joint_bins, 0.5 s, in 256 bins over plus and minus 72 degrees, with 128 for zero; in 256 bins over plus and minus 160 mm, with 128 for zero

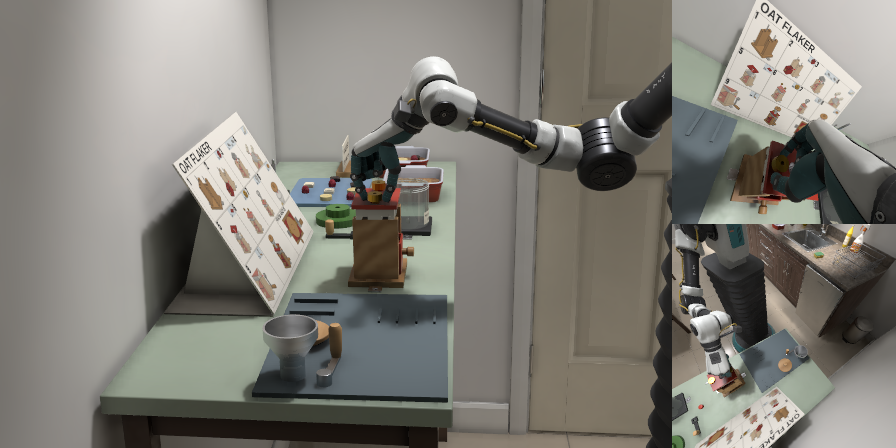R joints 17 36 100 16 -85 33, 494 -466 170, -1 -1 -100, 85 -52 -1, 14, tips 15 27 124, 15 67 125, 7 44 65, -10 41 58, -22 41 53. Torso joints 444. Base. Camera 728 986 609, -10 -94 -32, -99 12 -4

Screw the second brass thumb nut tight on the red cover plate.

136 148 108 206 138 30 36 128 128 128 128 128 128 128 128 128 128 128 128 128 127 128 128 128 128 128
